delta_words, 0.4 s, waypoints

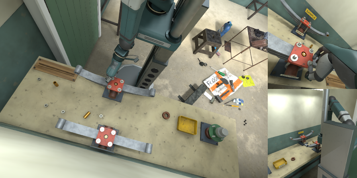R 21 734 360, -1 100 -2, -56 -3 -83, 16, tips 17 25 107, 18 68 108, 6 44 74. Base. Camera 866, 19 91 37, 98 -21 0

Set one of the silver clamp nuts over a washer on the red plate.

R up 20 tipaway 0 open 1t500500500i500500500m500500500 B500500500
